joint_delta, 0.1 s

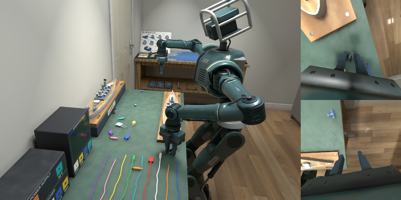R joints 101 79 -93 114 95 -97 25, 380 -378 149, -1 0 -100, 17 -99 0, 42. L joints 81 100 -101 127 -101 73 -99, 277 418 15, 1 0 -100, -79 62 -1, 26. Torso joints 387. Base. Camera 298 1252 655, 9 -90 -42, -99 -11 3

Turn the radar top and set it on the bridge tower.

L500500500500500500500483 B500500500
